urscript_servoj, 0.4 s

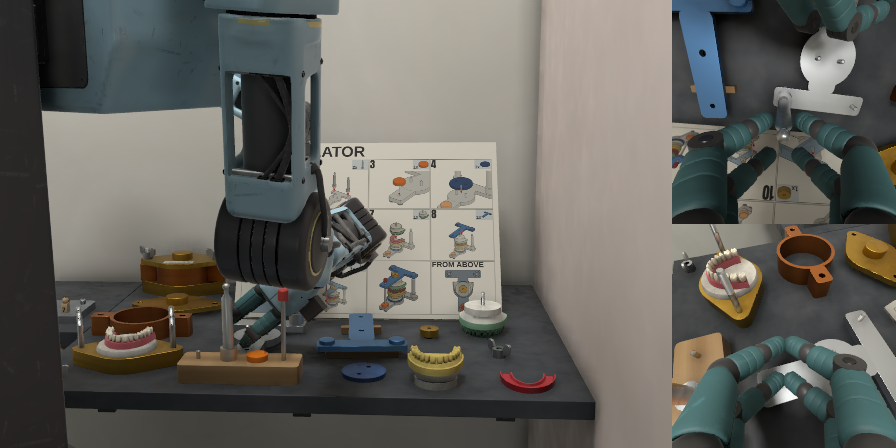R joints 1 -6 -26 82 44 -82 1, 312 95 40, -25 71 -66, 94 34 0, 0, tips 19 -5 131, 19 8 131, -19 7 129, -19 -6 129. L joints 80 31 -112 92 -102 63 -163, 449 123 92, 0 0 -100, -66 75 0, 17, tips 19 16 131, 19 -17 131, -19 -15 131, -19 15 131. Torso joints 874. Base. Camera -428 -743 398, 73 65 -19, 66 -75 -1
servoj([0.0123, -0.1034, -0.4486, 1.4264, 0.7625, -1.4250, 0.0124]) # right
rq_move(255) # right
set_thumb([0.019, -0.005, 0.131]) # right
set_index([0.019, 0.008, 0.131]) # right
set_middle([-0.019, 0.007, 0.129]) # right
set_ring([-0.019, -0.006, 0.129]) # right
servoj([1.3884, 0.5429, -1.9624, 1.6124, -1.7738, 1.0991, -2.8418]) # left
rq_move(216) # left
set_thumb([0.019, 0.016, 0.131]) # left
set_index([0.019, -0.017, 0.131]) # left
set_middle([-0.019, -0.015, 0.131]) # left
set_ring([-0.019, 0.015, 0.131]) # left
set_torso([0.874])
set_base([0.000, 0.000, 0.0000])

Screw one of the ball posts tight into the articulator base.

servoj([0.0152, -0.1052, -0.4477, 1.4021, 0.7623, -1.4145, 0.0007]) # right
set_thumb([0.019, -0.004, 0.130]) # right
set_index([0.019, 0.004, 0.129]) # right
set_middle([-0.019, 0.005, 0.128]) # right
set_ring([-0.019, -0.005, 0.129]) # right
servoj([1.3650, 0.5845, -1.9400, 1.6635, -1.8122, 1.1179, -2.1567]) # left
rq_move(215) # left
set_thumb([0.019, 0.017, 0.130]) # left
set_middle([-0.019, -0.017, 0.131]) # left
set_ring([-0.019, 0.017, 0.131]) # left
set_base([0.000, 0.000, 0.0001])
